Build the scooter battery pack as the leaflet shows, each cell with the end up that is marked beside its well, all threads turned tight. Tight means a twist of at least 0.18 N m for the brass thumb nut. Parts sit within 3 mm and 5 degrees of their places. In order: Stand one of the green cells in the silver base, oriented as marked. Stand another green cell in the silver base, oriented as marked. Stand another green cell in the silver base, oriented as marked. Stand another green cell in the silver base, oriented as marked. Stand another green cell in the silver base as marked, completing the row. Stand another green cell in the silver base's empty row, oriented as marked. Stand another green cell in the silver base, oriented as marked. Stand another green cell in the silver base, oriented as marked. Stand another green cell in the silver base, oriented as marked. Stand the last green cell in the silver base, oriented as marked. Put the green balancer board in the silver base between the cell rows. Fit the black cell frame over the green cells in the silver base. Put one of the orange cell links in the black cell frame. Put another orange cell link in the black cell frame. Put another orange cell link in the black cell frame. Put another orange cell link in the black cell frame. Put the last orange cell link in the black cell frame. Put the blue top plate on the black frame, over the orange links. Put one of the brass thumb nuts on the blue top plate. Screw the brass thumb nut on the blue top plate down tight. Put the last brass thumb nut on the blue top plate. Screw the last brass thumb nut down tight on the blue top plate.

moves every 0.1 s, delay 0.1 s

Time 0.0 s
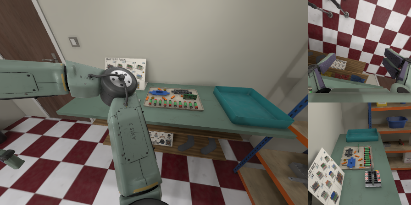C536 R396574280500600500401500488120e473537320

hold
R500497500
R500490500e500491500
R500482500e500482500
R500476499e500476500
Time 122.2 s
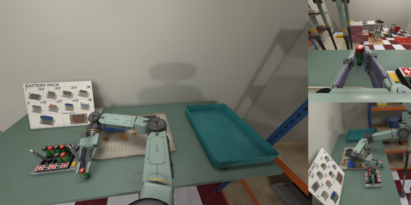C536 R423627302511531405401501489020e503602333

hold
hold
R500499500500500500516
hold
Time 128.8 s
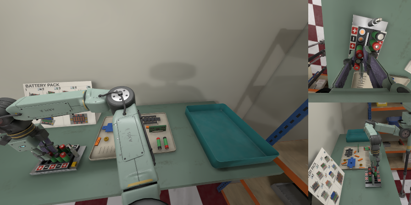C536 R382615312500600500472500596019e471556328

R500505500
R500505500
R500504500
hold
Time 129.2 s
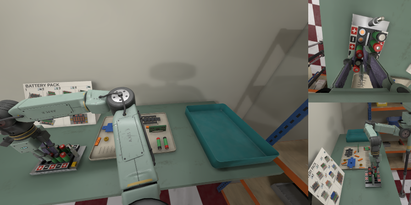C536 R382618312500600500472500596019e471557328

hold
R500501500500500500510
R500501500500500500508
hold
hold
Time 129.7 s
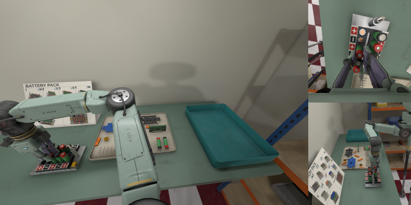C536 R382618312500600500472500596023e471558328

R500496500
R500484500
R504472501500501500500
R514463503500505499500
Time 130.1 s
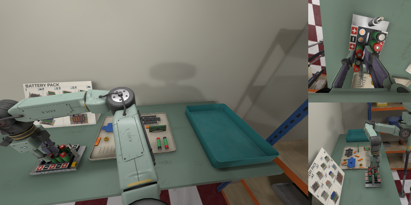C536 R382616312500600500472500596027e471557328

R527465507501510497500
R542479511501515496500
R552495513500519495500
R557504515500521494500
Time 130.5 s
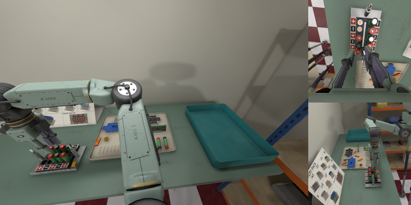C536 R392602315503600501484499599028e480549327

R556505514499521494500
R556506513499520494500
R556506514499520494500
R557506514498521493500
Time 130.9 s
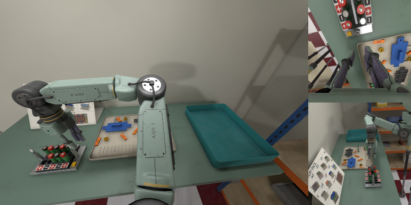C536 R416604320510599499514500599027e500546328

R557506514498521494500
R555506513498520494500
R556506513497521494500
R555505513497521495500
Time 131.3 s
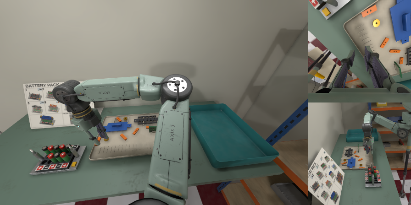C536 R439607326517598492543500590027e519544325

R556505514497521495500
R555505513496520495500
R556506514496520495500
R554506513496520496500
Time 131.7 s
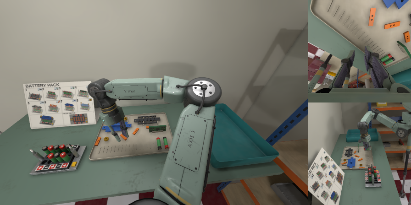C536 R463609332519596482568500573027e538545317

R556506513495520496500
R555505513495520497500
R555505514495520497500
R554505513496520497500
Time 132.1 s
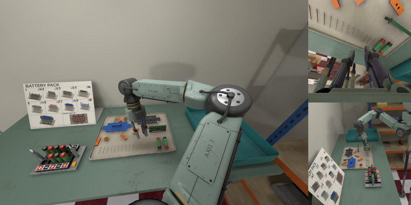C536 R486611337517594470586501550027e552546308

R553506512495520497500
R554506513495520498500
R547508512496517498500
R529514507498510499500
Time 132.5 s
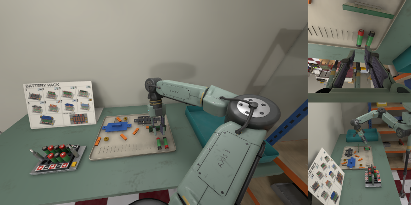C536 R509613343509591459597501523027e562549300

R512518503499504499500
R502513501
hold
hold
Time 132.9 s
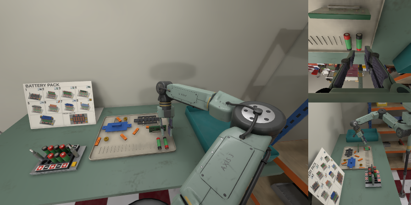C536 R517619345505590456599500513027e565552298

hold
R499510499500502500500
R498520498
R499526498500502500500
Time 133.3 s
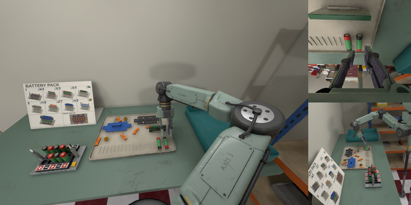C536 R516621345505590457599500512027e565553298

R499527500
R500521500
R500514500
R500507500
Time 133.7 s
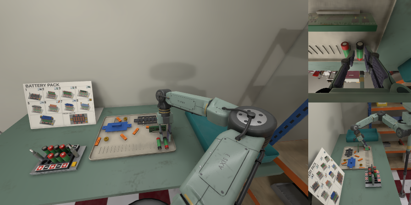C536 R516631344505590456599500510027e566558300

hold
R500500500
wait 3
R500500500500500500473
hold
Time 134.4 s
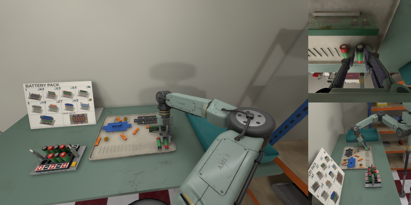C536 R516633344505590456599500510027e566559300

hold
hold
hold
hold
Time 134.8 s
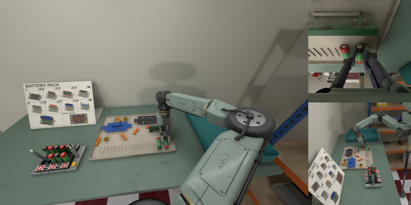C536 R516633344505590456599500510020e566559300

hold
hold
R500493500
R500481500
R494468500503498500500
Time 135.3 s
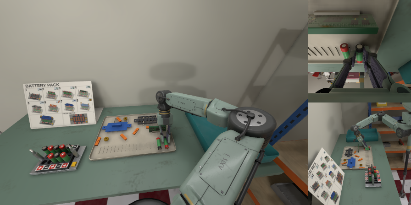C536 R516631344505590456599500510020e566558300

R482460501507495501500
R466465501512491502500
R453481501517488504500e494489500
R445494501520486505500e498509507
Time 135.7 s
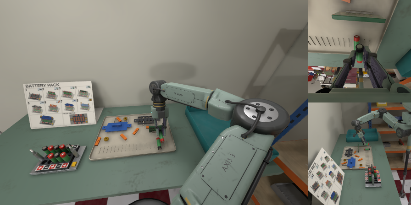C536 R506617345506595470598500520020e564550298

R442499502521485507500e498514511
R440500503522485509500e495508511
R440500502522485510500e493503510
R442500502521485511500e492506511
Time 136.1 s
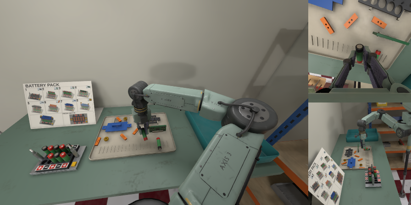C536 R482616345500600501592500540020e562552301

R441499502520484512500
R441499502519485513500
R441499501518485514500
R440500501518485515500
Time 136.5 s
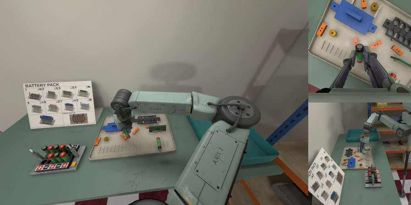C536 R457615346481595527581500559020e557554307

R439500501518484517500
R440499501516484518500
R441498501515484518500
R442499501514485518500
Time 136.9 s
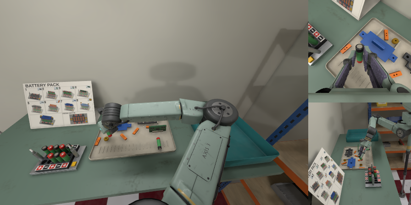C536 R432615346453578540565500576020e552561315

R440499500514485520500
R443504500512486520500
R448512501510487519500
R460521500508489514500
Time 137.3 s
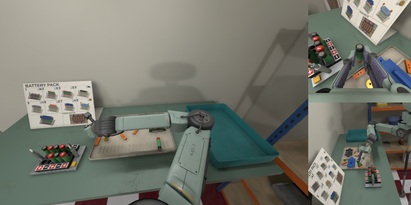C536 R408615346426554540547501588020e544580323

R479525500505494508500e493542499
R493521499e498525497
R500512500
hold
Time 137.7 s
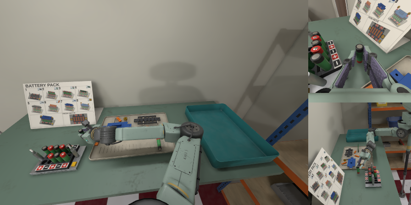C536 R399624346418544536540500591020e540598324

R500501501
hold
hold
R500503500
R500506500499500501500
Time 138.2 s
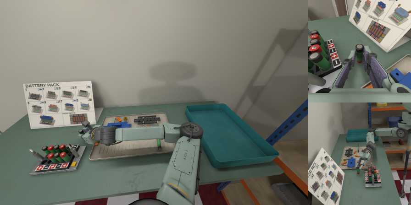C536 R399624346418544537541500591020e540599323

R500508501
R500506501
R500504500
hold
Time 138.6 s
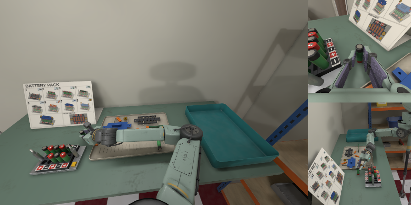C536 R399627346418544536541501591020e540601323

hold
hold
R500499500500500500516
hold
R500500500
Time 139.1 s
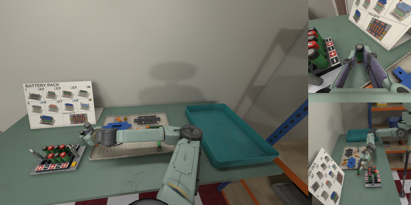C536 R399627346418544536541501591020e540602323

hold
hold
hold
R500500500499500497500
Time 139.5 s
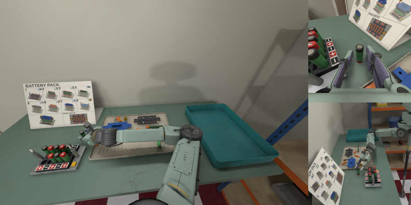C536 R399627346418544536541501591036e540602323

R499499500497500493500
R498498501494500487500
R497497502491500481500e472428518
R497497502490500477500
